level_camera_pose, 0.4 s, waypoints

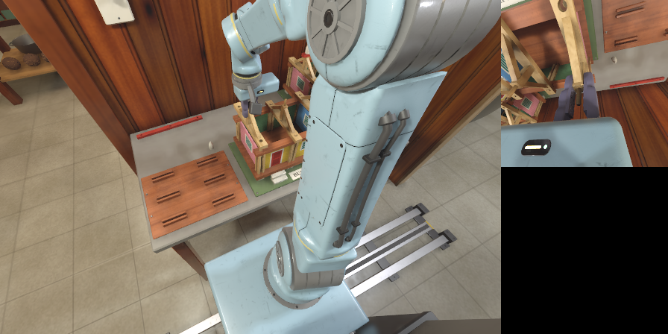R -9 394 461, -1 100 0, -91 -1 -41, 13. Base. Camera 611, 0 81 58, 100 0 0
R498599365499600500409499459013 B500500500

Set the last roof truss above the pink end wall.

R498600365499600500409499458000
